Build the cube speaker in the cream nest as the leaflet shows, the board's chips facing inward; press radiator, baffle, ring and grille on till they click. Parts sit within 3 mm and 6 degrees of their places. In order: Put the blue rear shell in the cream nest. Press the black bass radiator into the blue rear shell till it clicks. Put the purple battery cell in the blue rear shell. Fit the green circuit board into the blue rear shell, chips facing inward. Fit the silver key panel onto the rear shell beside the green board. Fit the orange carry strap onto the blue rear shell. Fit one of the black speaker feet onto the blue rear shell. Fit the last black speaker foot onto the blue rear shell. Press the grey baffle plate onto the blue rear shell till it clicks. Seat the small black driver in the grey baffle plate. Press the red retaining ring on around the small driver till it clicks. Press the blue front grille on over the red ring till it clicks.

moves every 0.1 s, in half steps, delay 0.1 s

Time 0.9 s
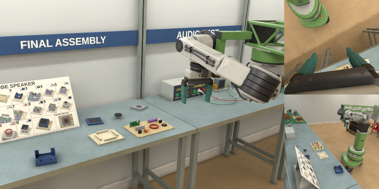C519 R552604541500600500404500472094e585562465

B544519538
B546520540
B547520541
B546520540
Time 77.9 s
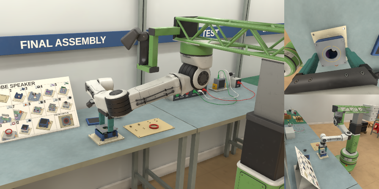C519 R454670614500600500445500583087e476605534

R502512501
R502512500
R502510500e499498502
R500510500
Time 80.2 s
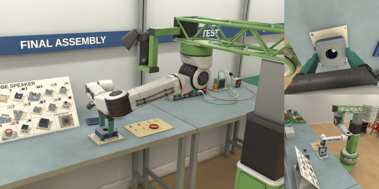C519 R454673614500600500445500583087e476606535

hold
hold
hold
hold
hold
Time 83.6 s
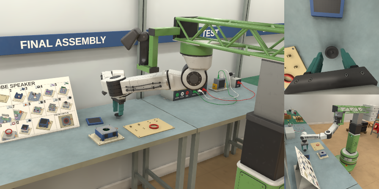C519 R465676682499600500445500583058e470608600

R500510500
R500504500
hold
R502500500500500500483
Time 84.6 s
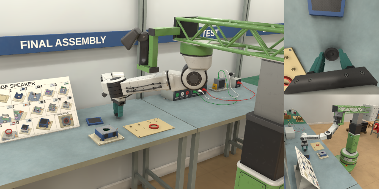C519 R465679682500600500445500583046e470610600

R500480498
R500460492
R497446472
R493442448e481470443
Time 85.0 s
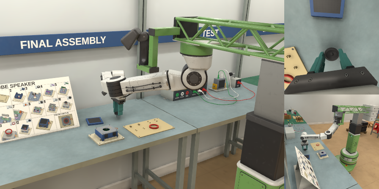C519 R465675682499600500445500584045e470608599

R488452420e480472420
R487470406
R487480398
R487482398
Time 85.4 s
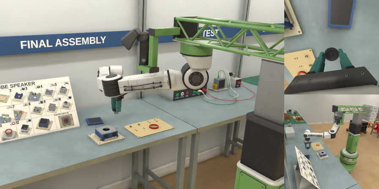C519 R463667670499600500445499583045e466603584

R487482398
R487482398e508488401
R487480398e513484404
R487480398e519486404
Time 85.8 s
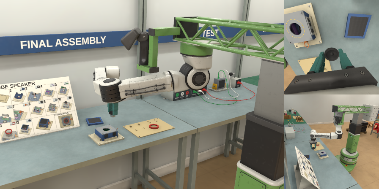C519 R459662646499600500445499583045e466602563

R487480398e525486403
R486484403
R489494416
R491504432
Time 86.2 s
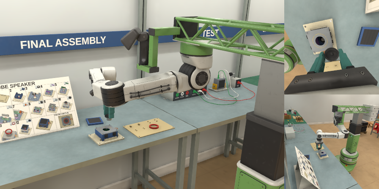C519 R456659627500600500445499583045e471599543

R493516456
R496524476
R499528490
R500526494
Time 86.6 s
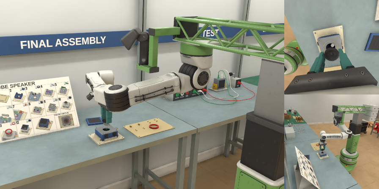C519 R454661615500600500445500584045e475601534

R500516498
R500506500
R500500500
hold
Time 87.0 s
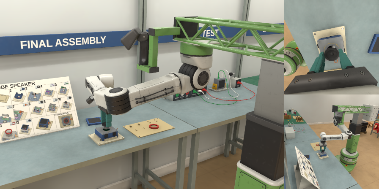C519 R454665614500600500445500583045e476603534

hold
R500506500
R500512500
R500516500
R500514500
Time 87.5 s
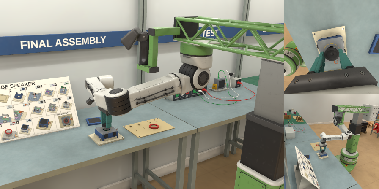C519 R454667614500600500445500583045e476604534

R500514500
R500514500
R500514500
R500514500
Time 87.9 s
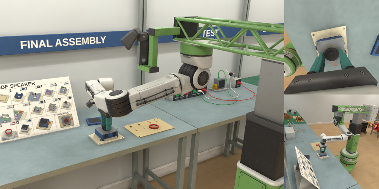C519 R454670614500600500445500583045e476606534

R500510500
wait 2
R500500500500500500510
R500500500500500500507
hold
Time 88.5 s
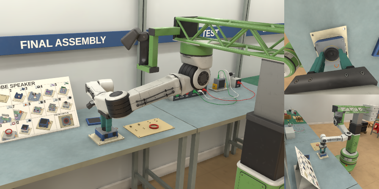C519 R454672614500600500445500583045e476607534

hold
hold
hold
R502490500e498488499
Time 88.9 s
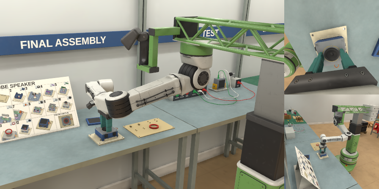C519 R454672614500600500445500583052e476607534

R502472501
R517456510500500500513
R541452523
R567466535
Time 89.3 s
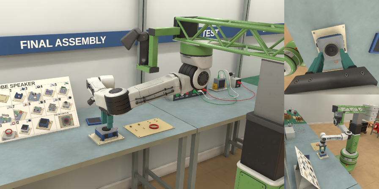C519 R456666615500600500445500583052e475604534

R582488545e485500531
R589504550e483508539
R591508551
R591508551
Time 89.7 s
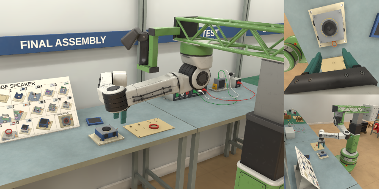C519 R473664624499600500445500583065e473603540

R591510549
R591510549
R591508549
R591508549e486516584
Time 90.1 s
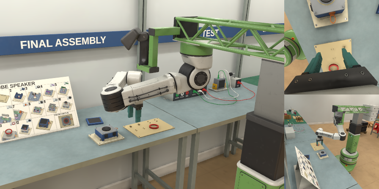C519 R493665634500600500445500583065e469608553

R591508549
R586512548
R577518543
R560526532
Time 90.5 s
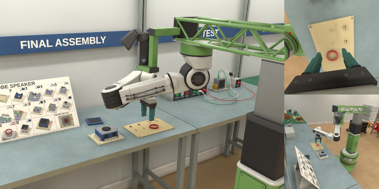C519 R511668644499600500445500583065e468612572

R538532521
R519534512
R509532504
R504524501
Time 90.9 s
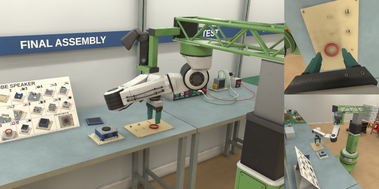C519 R518675648499600500445500583065e470618581

R500514500
hold
R500500500
hold
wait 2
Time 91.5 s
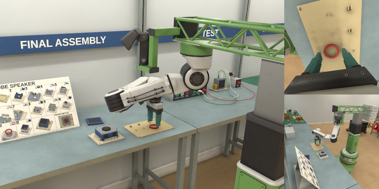C519 R519677648500600500445500583065e470620581

R502510500
R502520500
R500522500
R500518500
R500512502
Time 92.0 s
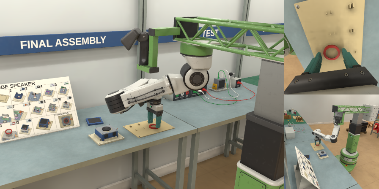C519 R519680648500600500445500583065e471621581

R502506501
R500502500
hold
R500500500500500500478
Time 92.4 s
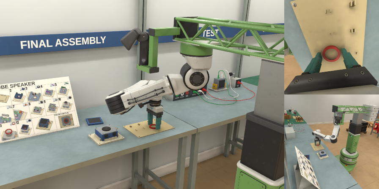C519 R519682648500600500445500583065e471622581

hold
hold
hold
hold
hold
